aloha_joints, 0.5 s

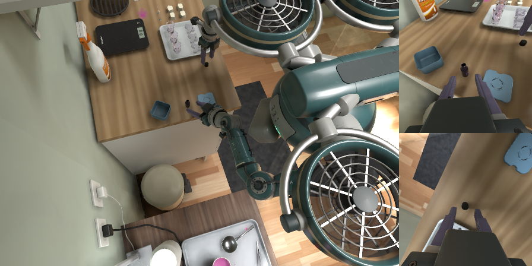R joints -43 66 42 114 73 -94 -108, 201 -419 53, 0 1 -100, 91 42 0, 38. L joints 57 -3 -93 86 27 -45 41, 316 -216 43, 34 -68 -65, -89 -45 0, 40. Torso joints 625. Camera 463 205 954, -14 -32 -94, -96 28 5
[1.001, -0.055, -1.625, 1.500, 0.477, -0.780, 0.718, 0.50, -0.751, 1.155, 0.735, 1.997, 1.279, -1.643, -1.876, 0.48, 0.625]

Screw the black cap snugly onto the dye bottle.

[0.990, -0.101, -1.633, 1.402, 0.486, -0.731, 0.696, 0.50, -0.753, 1.151, 0.687, 1.989, 1.249, -1.598, -1.873, 0.48, 0.625]
